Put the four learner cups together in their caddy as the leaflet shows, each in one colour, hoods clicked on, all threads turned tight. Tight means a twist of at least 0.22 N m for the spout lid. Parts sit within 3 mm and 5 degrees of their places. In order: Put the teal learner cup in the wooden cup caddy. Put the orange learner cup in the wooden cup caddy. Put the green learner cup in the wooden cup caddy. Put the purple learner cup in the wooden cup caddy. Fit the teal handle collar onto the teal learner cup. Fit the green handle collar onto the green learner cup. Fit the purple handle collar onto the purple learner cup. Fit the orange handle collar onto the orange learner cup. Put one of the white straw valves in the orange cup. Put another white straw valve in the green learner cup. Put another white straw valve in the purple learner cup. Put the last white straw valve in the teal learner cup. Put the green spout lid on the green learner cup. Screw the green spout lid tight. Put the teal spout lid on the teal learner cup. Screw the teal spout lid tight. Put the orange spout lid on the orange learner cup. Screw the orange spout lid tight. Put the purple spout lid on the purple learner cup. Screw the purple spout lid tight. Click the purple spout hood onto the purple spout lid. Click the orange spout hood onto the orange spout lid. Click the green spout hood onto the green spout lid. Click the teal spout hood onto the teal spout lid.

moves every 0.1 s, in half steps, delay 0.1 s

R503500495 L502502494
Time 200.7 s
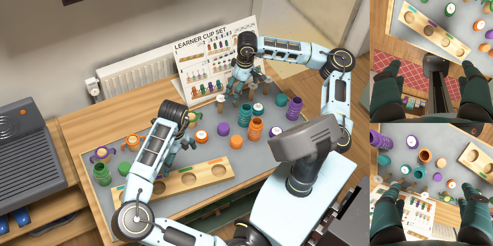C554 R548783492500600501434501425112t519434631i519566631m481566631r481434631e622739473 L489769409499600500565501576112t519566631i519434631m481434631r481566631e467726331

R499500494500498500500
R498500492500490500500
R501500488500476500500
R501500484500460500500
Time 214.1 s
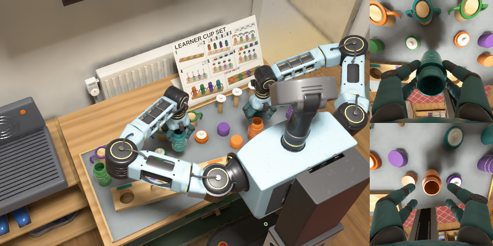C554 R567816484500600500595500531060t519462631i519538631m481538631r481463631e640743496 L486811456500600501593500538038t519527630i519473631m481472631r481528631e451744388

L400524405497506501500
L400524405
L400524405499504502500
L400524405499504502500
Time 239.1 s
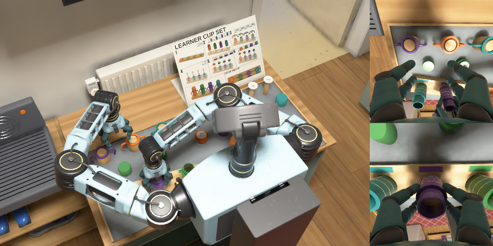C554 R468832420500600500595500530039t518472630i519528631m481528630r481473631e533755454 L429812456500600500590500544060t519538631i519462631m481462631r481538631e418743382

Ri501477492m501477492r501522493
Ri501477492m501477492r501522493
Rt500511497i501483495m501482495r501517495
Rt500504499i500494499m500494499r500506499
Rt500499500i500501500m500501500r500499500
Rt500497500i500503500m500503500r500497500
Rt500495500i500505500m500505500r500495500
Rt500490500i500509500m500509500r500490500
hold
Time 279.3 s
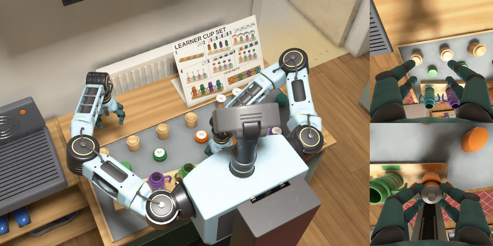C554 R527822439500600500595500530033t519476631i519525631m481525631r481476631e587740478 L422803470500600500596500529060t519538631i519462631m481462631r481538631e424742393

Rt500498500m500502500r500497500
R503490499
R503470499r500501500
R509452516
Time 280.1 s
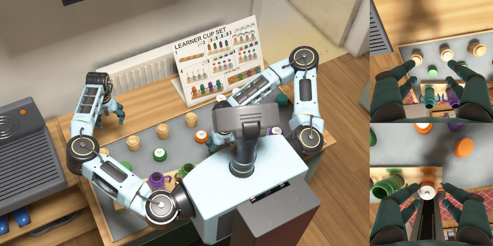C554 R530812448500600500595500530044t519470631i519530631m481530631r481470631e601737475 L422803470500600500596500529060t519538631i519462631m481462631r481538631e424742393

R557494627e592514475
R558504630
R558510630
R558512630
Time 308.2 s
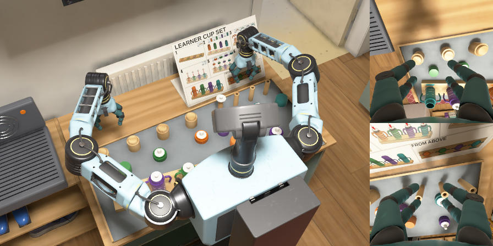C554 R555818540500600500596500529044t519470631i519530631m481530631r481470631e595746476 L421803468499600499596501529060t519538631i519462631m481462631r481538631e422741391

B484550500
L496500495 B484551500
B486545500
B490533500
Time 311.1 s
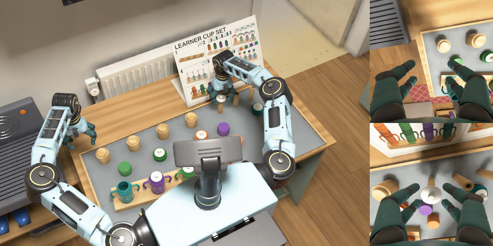C554 R532828518500600500596500529040t519472631i519528631m481528631r481472631e571751455 L399803447500600500596500529060t519538631i519462631m481462631r481538631e400741370

Rt500503500i500498500m500498500r500502500
Rt500502499i500494498m500495499r500506498
Rt500503499i500492497m500493498r500508497
R502496497t500505499m500492498
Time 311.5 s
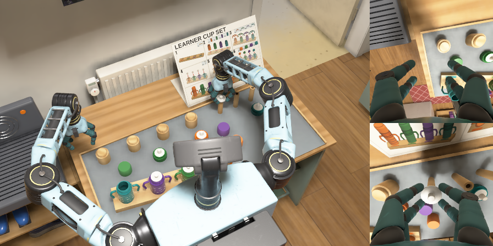C554 R532828518500600500596500529026t519479630i519520631m481521631r481479631e571751455 L399803447500600500596500529060t519538631i519462631m481462631r481538631e400741370

R501480496r500508498
R499458497
R499428497
R499404497
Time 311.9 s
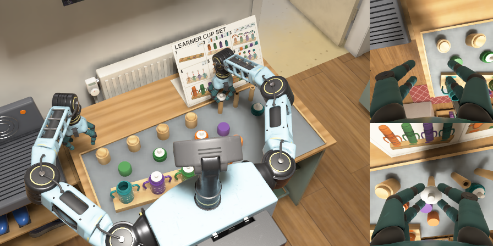C554 R532822518500600500596500530023t519480630i519519630m481520630r481480631e572748455 L399803447500600500596500529060t519538631i519462631m481462631r481538631e400741370

R497386493
R489382483
R469398460
R445420435e505454489
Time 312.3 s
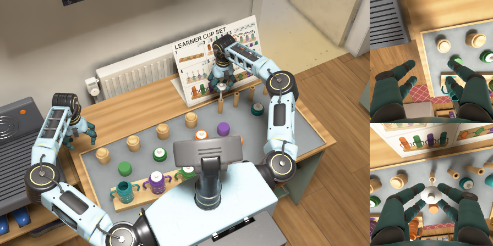C554 R530803516500600501596500529023t519480630i519519630m481520630r481480631e575740453 L399803447500600500596500529060t519538631i519462631m481462631r481538631e400741370

R426446412e502460489
R415464400e497466491
R411482392e486474496
R409490391
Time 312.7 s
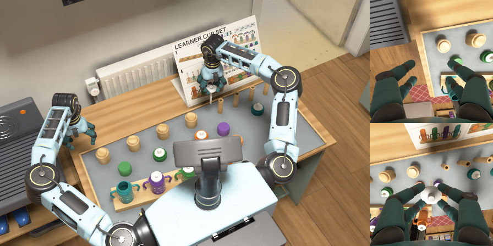C554 R516796501500600501596499530023t519480630i519519630m481520630r481480631e576733452 L399803447500600500596500529060t519538631i519462631m481462631r481538631e401741370

R409496391497500501500
R407498390
R407500390
R407500390e443482498
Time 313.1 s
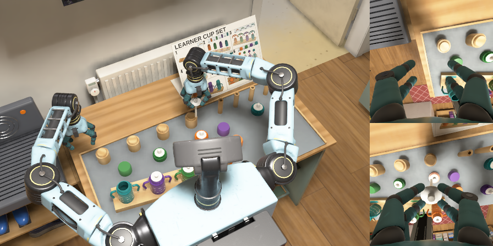C554 R501795483500600501596499529023t519480630i519519630m481520630r481480631e570730451 L399803447500600500596500529060t519538631i519462631m481462631r481538631e401741370

R409500391e435482497
R409498391e430482494
R409498391e423486492
R409500391e418490489
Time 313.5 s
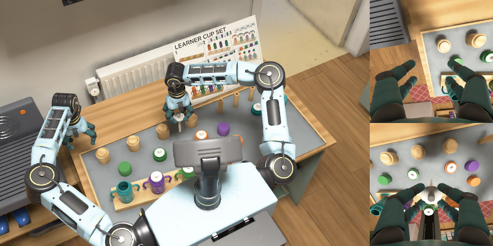C554 R485795464501600501596499530023t519480630i519519630m481520630r481480631e559727450 L399803447500600500596500529060t519538631i519462631m481462631r481538631e401741370

R409500391e415492484
R409500391e411494479
R408500393e408496472
R408498393
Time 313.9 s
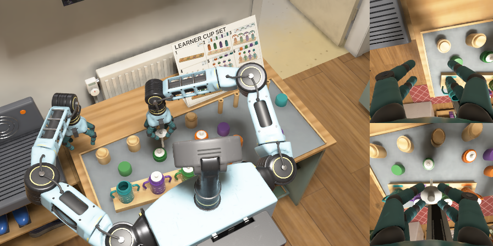C554 R471795449501600501596499530023t519480630i519519630m481520630r481480631e548725448 L399803447500600500596500529060t519538631i519462631m481462631r481538631e401742370

R411498392
R411498392499498502500
R412500393
R415500397
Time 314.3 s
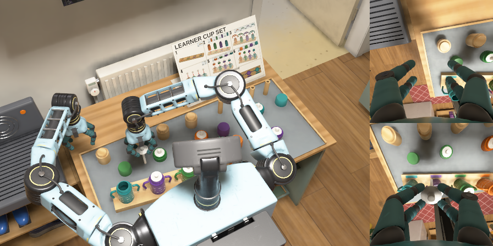C554 R453795428501600500595499530023t519480630i519519630m481520630r481480631e527726439 L399803446500600500596500529060t519538631i519462631m481462631r481538631e401741370

R422500407
R433498420
R450498438
R464498457
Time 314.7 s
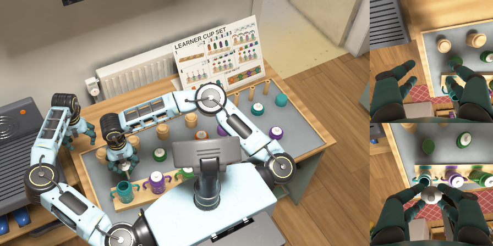C554 R441795414501600500595499530023t519480630i519519630m481520630r481480631e514728430 L399803446500600500596500529060t519538631i519462631m481462631r481538631e401741370

R481500475
hold
hold
hold
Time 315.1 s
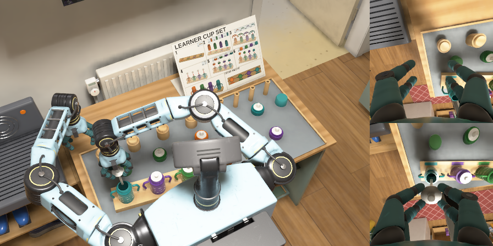C554 R438795411500600500595500530023t519480630i519519630m481520630r481480631e512729427 L399803447500600500596500529060t519538631i519462631m481462631r481538631e401741370

R503498499
hold
hold
hold
R504498501
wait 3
R504516501
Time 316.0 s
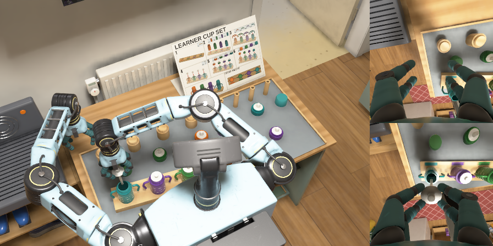C554 R438795411500600500595500530023t519480630i519519630m481520630r481480631e512729427 L399803446500600500596500529060t519538631i519462631m481462631r481538631e401741370

R504536501i500494499
R504564501
R503582499
R503590499
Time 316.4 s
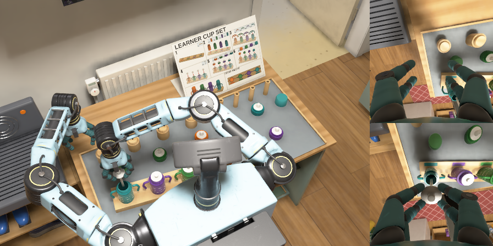C554 R438800411500600500595500530024t519480630i519520631m481520630r481480631e512731428 L399803446500600500596500529060t519538631i519462631m481462631r481538631e401741370

R504586498
R504570498e489530498
R504554498
R503540499
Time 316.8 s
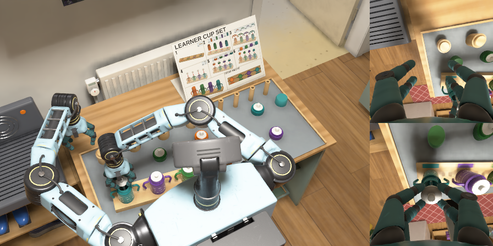C554 R438815411501600500595499530023t519480630i519520631m481520630r481480631e509738428 L399803447500600500596500529060t519538631i519462631m481462631r481538631e401741370

R503532499
R503520499e499522504
Re501512503
hold
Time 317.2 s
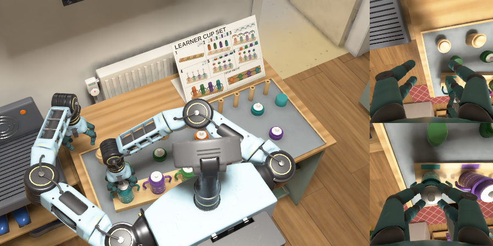C554 R438822411501600500595500530023t519480630i519520631m481520630r481480631e509741428 L399803446500600500596500529060t519538631i519462631m481462631r481538631e401741370

hold
hold
Rt500502499i500497499m500497499r500504499
Rt500499500i500501500m500499500r500499500
Rt500498500i500502500m500502500r500498500
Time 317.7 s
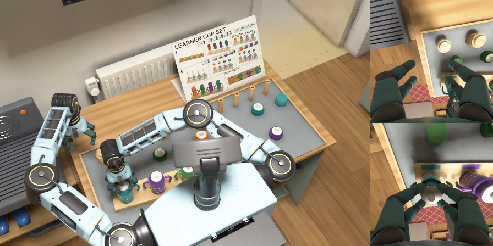C554 R438822411500600500595500530024t519480630i519520631m481520631r481480631e509742428 L399803446500600500596500529060t519538631i519462631m481462631r481538631e401741370

Rt500496500i500504500m500504500r500496500
Rt500489500i500511500m500511500r500489500
Rt500484500i500517500m500517500r500483500
Ri500514500m500514500r500486500
